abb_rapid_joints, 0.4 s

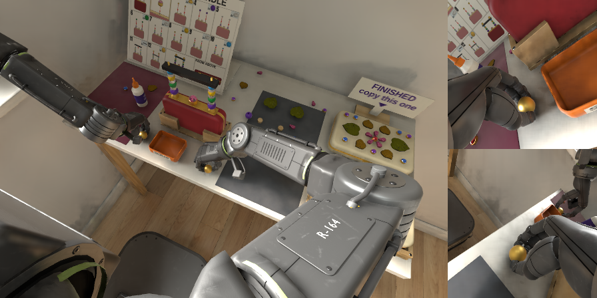R joints 67 36 -110 89 111 -37 -73, 411 -78 12, 0 0 -100, -26 97 0, 16, tips 12 25 104, 21 54 105, 5 53 104, -8 36 47, -18 35 43. L joints 73 40 -127 113 13 -67 120, 425 166 14, -1 0 -100, -99 -17 1, 17, tips 13 -24 104, 21 -54 105, 5 -53 105, -9 -36 47, -18 -35 43. Torso joints 788. Base. Camera 149 -220 644, 47 17 -87, 41 -91 4
T_ROB_R: MoveAbsJ [67.0,36.0,-109.8,88.8,111.4,-36.6,-72.8], vmax, fine, tool0;
T_ROB_R: g_MoveTo 16.3;
T_ROB_R: Set_thumb [12.5,24.5,103.7];
T_ROB_R: Set_index [20.7,54.3,105.3];
T_ROB_R: Set_middle [4.9,52.6,104.0];
T_ROB_R: Set_ring [-8.4,36.2,47.1];
T_ROB_R: Set_little [-18.1,34.7,42.9];
T_ROB_L: MoveAbsJ [72.8,39.7,-127.4,112.9,13.1,-67.4,120.0], vmax, fine, tool0;
T_ROB_L: g_MoveTo 17.1;
T_ROB_L: Set_thumb [12.8,-23.8,104.3];
T_ROB_L: Set_index [20.5,-54.3,105.3];
T_ROB_L: Set_middle [5.1,-52.8,104.5];
T_ROB_L: Set_ring [-8.7,-36.3,46.9];
T_ROB_L: Set_little [-18.0,-35.1,42.8];
Set_torso [787.5];
Set_base [0.0,0.0,0.0];

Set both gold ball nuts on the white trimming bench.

T_ROB_R: MoveAbsJ [66.7,35.8,-109.7,88.2,111.4,-36.6,-73.0], vmax, fine, tool0;
T_ROB_R: g_MoveTo 1.6;
T_ROB_R: Set_thumb [14.7,32.3,101.9];
T_ROB_R: Set_index [19.7,48.1,103.1];
T_ROB_R: Set_middle [4.9,49.6,102.7];
T_ROB_R: Set_ring [-8.6,35.5,46.7];
T_ROB_R: Set_little [-17.5,33.9,43.5];
T_ROB_L: MoveAbsJ [72.5,39.5,-127.3,112.3,12.8,-67.1,120.1], vmax, fine, tool0;
T_ROB_L: g_MoveTo 2.2;
T_ROB_L: Set_thumb [14.0,-28.6,103.4];
T_ROB_L: Set_index [19.5,-51.2,104.5];
T_ROB_L: Set_middle [5.2,-50.8,103.6];
T_ROB_L: Set_ring [-8.8,-36.6,46.6];
T_ROB_L: Set_little [-17.7,-35.1,42.8];
Set_base [0.1,0.0,0.0];
